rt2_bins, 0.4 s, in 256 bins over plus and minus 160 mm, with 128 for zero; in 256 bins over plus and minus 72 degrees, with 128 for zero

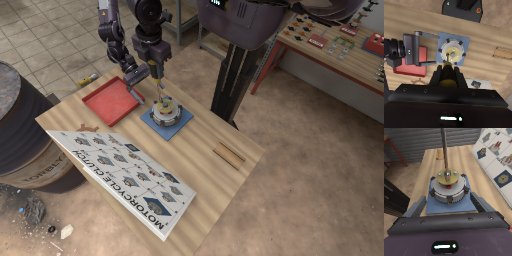R 337 -178 936, 0 84 -54, 100 -1 0, 110. L 339 -115 1105, 1 0 -100, -9 100 0, 29. Base. Camera 611 255 1539, -38 -28 -88, -65 76 4

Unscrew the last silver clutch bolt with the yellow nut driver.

0 128 128 128 128 128 128 0 129 127 128 128 129 215 254 128 128 128
